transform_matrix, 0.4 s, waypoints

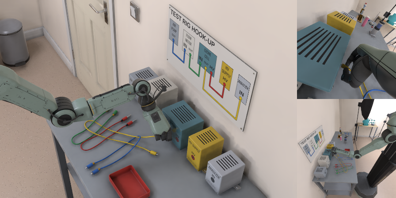R 704 -267 43, 22 6 -97, -19 -98 -10, 1, tips 23 41 129, 24 68 131, 8 54 76, -14 52 67. Base. Camera -99 -1202 1366, 45 59 -67, 80 -60 1
matrix: 0.958 -0.188 0.215 0.704 -0.206 -0.977 0.061 -0.267 0.199 -0.103 -0.975 0.043; gripper: 0.001; thumb: 0.023 0.041 0.129; index: 0.024 0.068 0.131; middle: 0.008 0.054 0.076; ring: -0.014 0.052 0.067
base: 0.000 0.000 0.000

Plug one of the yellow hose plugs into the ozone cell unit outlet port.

matrix: 0.958 -0.188 0.216 0.711 -0.205 -0.977 0.061 -0.268 0.200 -0.103 -0.974 0.044; gripper: 0.000; thumb: 0.024 0.052 0.124; index: 0.027 0.057 0.124; middle: 0.008 0.055 0.075
